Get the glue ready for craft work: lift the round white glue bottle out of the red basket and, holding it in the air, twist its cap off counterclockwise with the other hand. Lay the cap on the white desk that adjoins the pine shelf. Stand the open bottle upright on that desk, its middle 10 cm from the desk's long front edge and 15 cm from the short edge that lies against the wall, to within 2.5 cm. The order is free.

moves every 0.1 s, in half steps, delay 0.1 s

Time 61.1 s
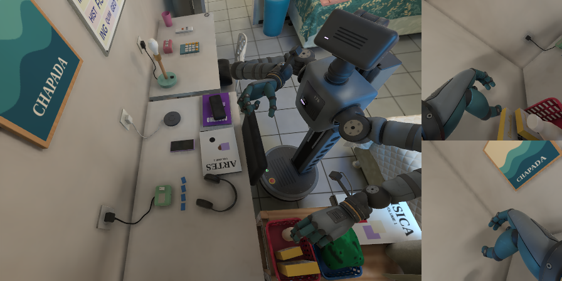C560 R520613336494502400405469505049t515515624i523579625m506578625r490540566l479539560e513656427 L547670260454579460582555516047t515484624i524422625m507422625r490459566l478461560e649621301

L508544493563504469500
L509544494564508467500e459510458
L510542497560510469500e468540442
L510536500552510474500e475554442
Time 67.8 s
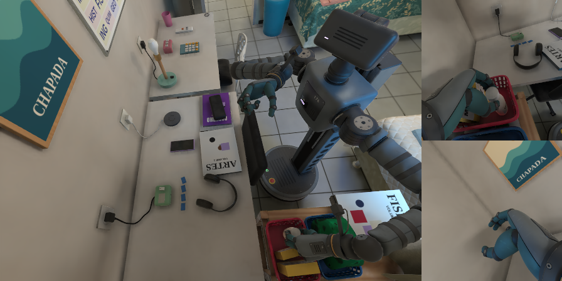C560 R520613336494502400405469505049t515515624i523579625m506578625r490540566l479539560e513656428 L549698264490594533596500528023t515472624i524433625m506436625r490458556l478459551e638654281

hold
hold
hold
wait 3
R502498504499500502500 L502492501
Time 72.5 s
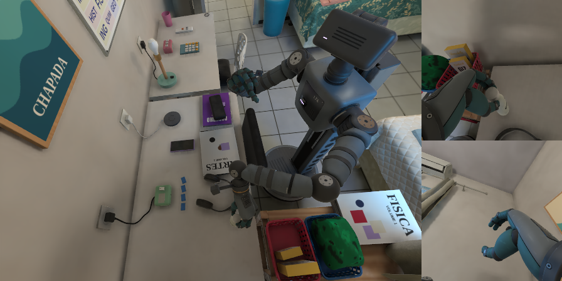C560 R519617357530485406478403508049t515515624i523579625m506578625r490540566l479539560e529698436 L499704278471594482448500586023t515472624i523433625m506436625r490457556l478458551e563647290

L500510503498500496500
L500520503496502495500
L502526501496504492500
L500524503498502493500
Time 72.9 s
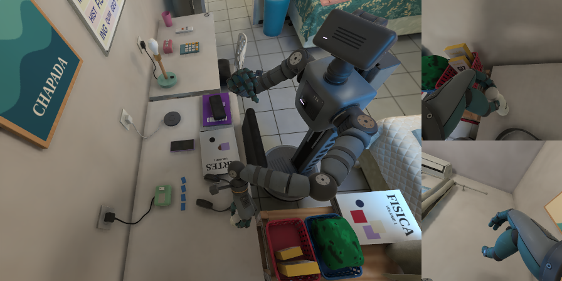C560 R519617357530485406478403508049t515515624i523579625m506578625r490540566l479539560e529698436 L499706278473594481448502586023t515472624i523433625m506436625r490457556l478458551e561648291

L500518503498500496500
L503512502
L503506502t500489497i499507498m500506498
Lt500496499i500503499m500502499
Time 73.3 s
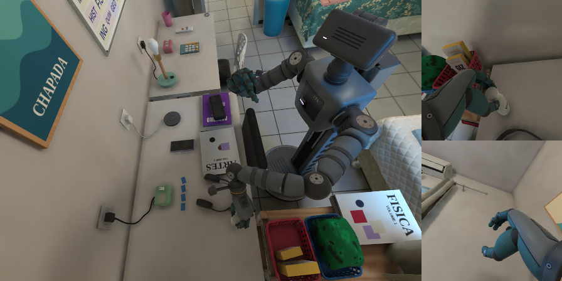C560 R519617357530485406478403508049t515515624i523579625m506578625r490540566l479539560e529698436 L499711278477595480450506586023t515472624i523433625m506436625r490457556l478458551e560651293

Lt500501500i500499500m500499500
Lt500501500
Lt500501500i500498500m500498500
Lt500502500i500498500m500498500
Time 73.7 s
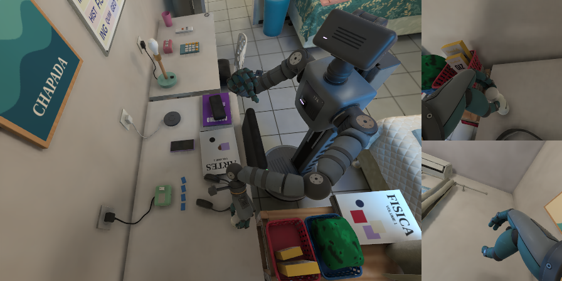C560 R519617357530485406478403508049t515515624i523579625m506578625r490540566l479539560e529698436 L499712278476595480450506586026t515474624i523432625m506435625r490457556l478458551e560651293

Lt500503500i500496500m500496500
Lm500496500
hold
Li499500500m500498499
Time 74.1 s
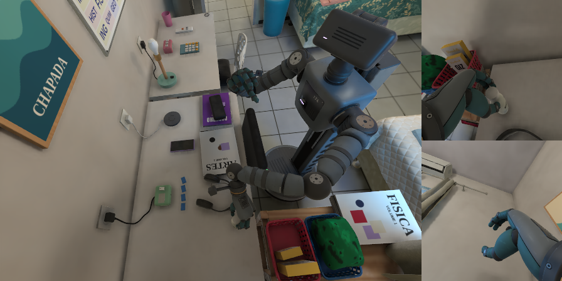C560 R519617357530485406478403508049t515515624i523579625m506578625r490540566l479539560e529698436 L499712278476595480450506586032t515477624i523428625m506431625r490457556l478458551e560651293

L503500502499502502500t500502500i500499500m500496499r500501501l500501501
L504502501498504506500t500508500i500494500m500489499r500500503l501502504
L504504501496504512500t500511500i501490500m500486500r500502506l500501503
L506510502493508520500m500491501r500501503l501502506e515498486
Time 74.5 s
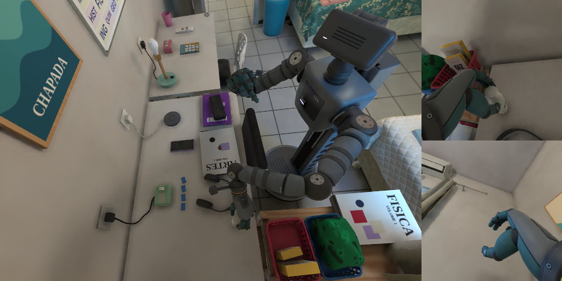C560 R519617357530485406478403508049t515515624i523579625m506578625r490540566l479539560e529698436 L499712278474594479451506587039t515480624i523426625m506426625r490458557l478459552e560651292

L509516502491510526500m500497501r500503504l500500503
L509516502490512530500r500502504l500500503
L509518502490512530500m500501500l500500502e527524477
Re501500496 L508518503490512530500e529540477
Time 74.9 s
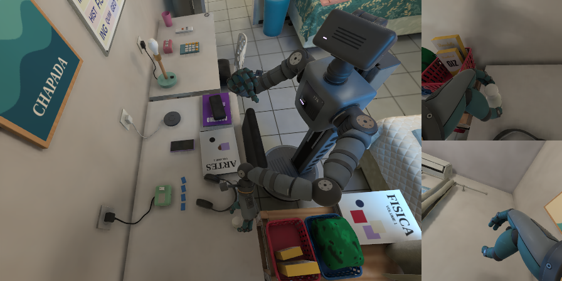C560 R519617357530485406478403508049t515515624i523579625m506578625r490540566l479539560e529698436 L499715278456587476456503590056t515488624i524418625m506417625r490460563l478460557e566652287

L506520505491512528500r500499501e535568479
L506518502491512528500r500499501l501500501e544582480
L507518500491510528500t500497500i500502500m500503500r500499501l501501501e547582487
L507516500491510528500t501495500m500502500e544576495
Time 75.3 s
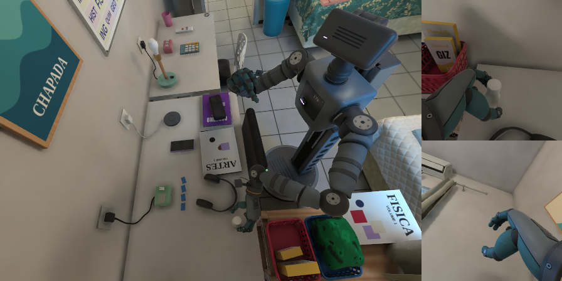C560 R519617357530485406478403508049t515515624i523579625m506578625r490540566l479539560e529698436 L499718279436573476464500593056t515489624i524418625m506417625r490460565l478460559e575664282

L504516501491510526500t500498500m500502500e542568501
L504514501493508520500t500495500i500503500m500503500e534554505
L504510501495506514500t500501500i500501500m500501500e524536505
L503504502497502508500e509520504
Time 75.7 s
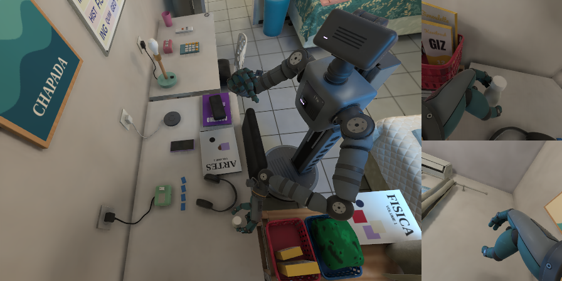C560 R519617357530485406478403508049t515515624i523579625m506578625r490540566l479539560e529698436 L500722278423559477471500596051t515485624i524420625m506420625r490460566l479461559e584679281

hold
hold
hold
Lt500497500i500503500m500503500
Lt500495500i500505500m500505500
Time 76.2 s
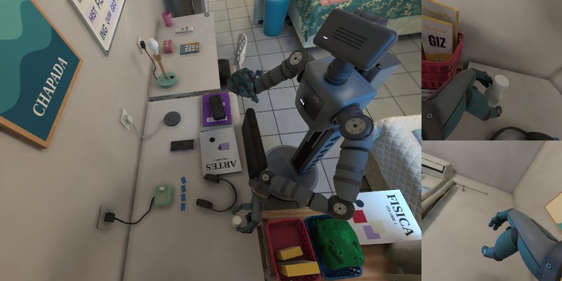C560 R519617357530485406478403508049t515515624i523579625m506578625r490540566l479539560e529698436 L500722278420556477472500596051t515486624i524421625m506420625r490460566l479461559e586681282

Li500505500m500505500
Lt500496500i500505500m500505500
Lt500496500i500505500m500505500
Li500505500m500501500
